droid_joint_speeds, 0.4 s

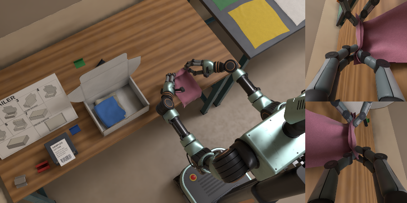R joints 9 -5 84 54 -52 -44, 613 -49 891, 63 67 -39, 53 -1 85, 0, tips 0 -6 146, 12 5 147, -12 5 147. L joints 9 -5 83 54 -53 -44, 613 47 890, 61 -68 -39, -53 1 -84, 0, tips 0 8 145, 12 -3 146, -12 -4 147. Torso joints 761. Base. Camera 76 652 2476, 28 -25 -93, -56 -83 6

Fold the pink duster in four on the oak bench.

[0.13, 0.01, -0.19, -0.01, 0.02, 0.03, 1.00, 0.000, 0.000, 0.000, 0.000, 0.000, 0.000, 0.000, 0.000, 0.000, 0.13, 0.00, -0.18, -0.04, 0.03, 0.03, 1.00, 0.000, 0.000, 0.000, 0.000, 0.000, 0.000, 0.000, 0.000, 0.000, 0.000, 0.000, 0.000, 0.000]
